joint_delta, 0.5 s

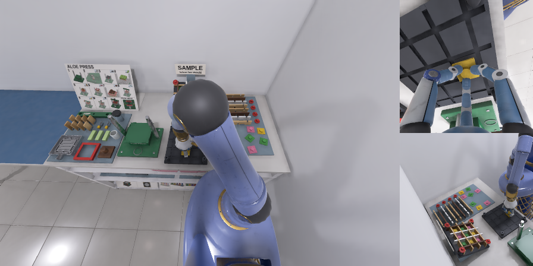R joints -58 29 -19 125 19 28 -106, 339 241 44, 1 0 -100, -64 77 0, 20, tips 0 -17 147, 15 9 145, -17 10 146. Torso joints 524. Base. Head 1 57. Camera 10 153 735, 54 1 -84, 2 -100 0

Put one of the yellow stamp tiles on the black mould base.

R510503512511500485481485t500505498i497499499m505495497 B500500500
